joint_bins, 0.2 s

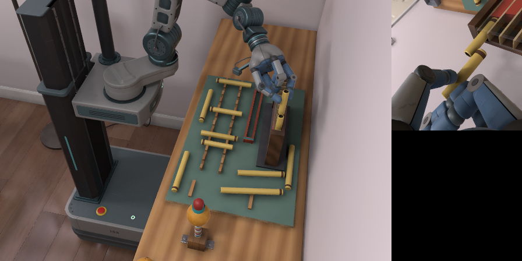R joints -42 48 4 113 44 7 -69, 613 -168 1105, 50 -75 -43, 83 56 0, 12, tips 0 -12 158, -23 0 94, 0 19 158, 17 0 122. Torso joints 534. Base. Camera 552 -1054 1877, -14 67 -73, 98 21 1

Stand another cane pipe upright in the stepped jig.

128 129 134 136 127 118 138 0 128 128 128 128 128 128 128 128 128 128 128 128 128 128 128 128
